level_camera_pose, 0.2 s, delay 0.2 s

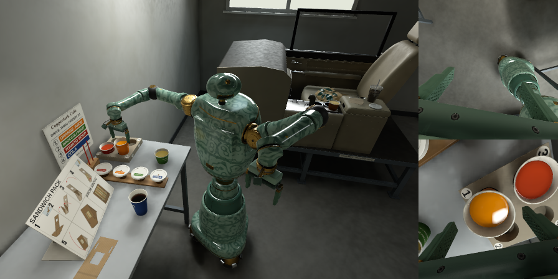R -561 925 1298, 0 100 -1, -92 0 40, 110. L 199 701 639, 0 100 0, -73 0 68, 110. Base. Camera 1072, 0 58 81, 100 -1 0
R360731574500600499408500540110 L550675410500600500427500568110 B500500500

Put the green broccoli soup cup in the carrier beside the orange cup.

R376725572500599485400501506110
